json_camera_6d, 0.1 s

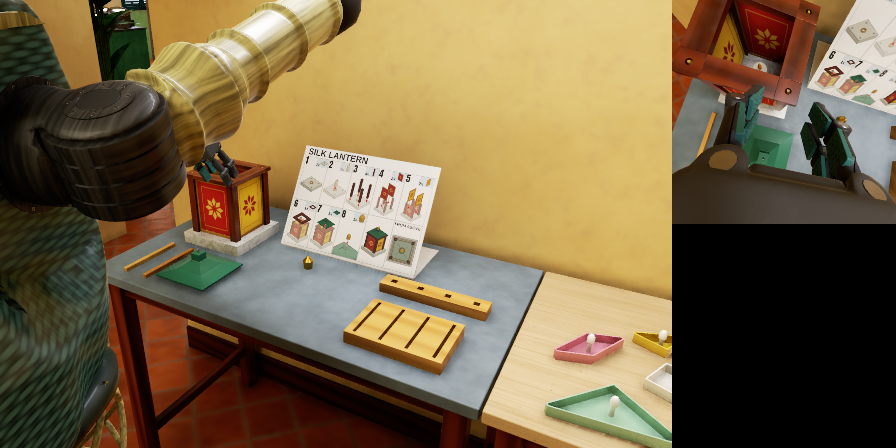R -307 -133 1448, 25 59 77, 87 21 -44, 60. Base. Camera 718, 0 -91 -41
{"arm": {"position": [-0.307, -0.133, 1.448], "rotation": [0.421, -0.783, 0.458, 0.871, 0.209, -0.444], "gripper": 0.060}, "base": [0.000, 0.000, 0.000]}

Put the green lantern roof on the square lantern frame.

{"arm": {"position": [-0.326, -0.086, 1.434], "rotation": [0.423, -0.789, 0.446, 0.867, 0.209, -0.452], "gripper": 0.061}, "base": [0.000, 0.000, 0.000]}
